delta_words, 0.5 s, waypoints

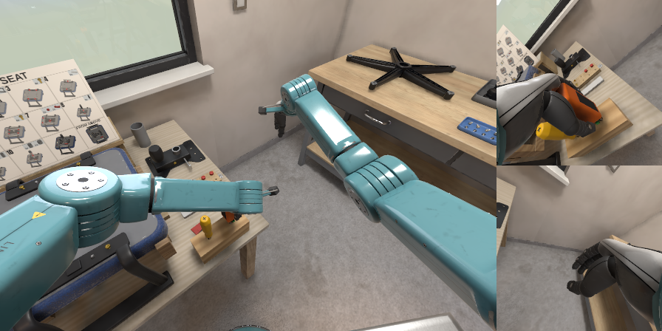R 108 466 578, 0 100 -1, 3 1 100, 26, tips 15 26 124, 24 67 126, 6 67 125. L -58 586 343, 0 100 -1, 65 -1 -76, 55, tips 15 -12 125, 24 -82 126, 7 -82 125. Base. Camera 745, 0 75 67, 100 0 0

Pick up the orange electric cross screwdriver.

R right 4 down 14 tipaway 3 ccw 2 close 1t500500500i500500500m500499500 L down 2 tipaway 0 close 7t500496500i500504500m500504500 B500500500
